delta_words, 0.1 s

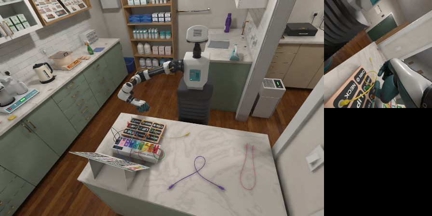R -215 855 884, 26 90 -35, 94 -31 -11, 6, tips 18 32 106, 18 62 108, 6 43 74, -10 40 66, -22 39 59. Base. Camera 1898, -6 68 73, 100 9 0

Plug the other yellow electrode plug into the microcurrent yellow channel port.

R right 4 up 2 near 1 tipaway 0 close 1t500500500i500500500m500500499r500500500l500500500 B500535500
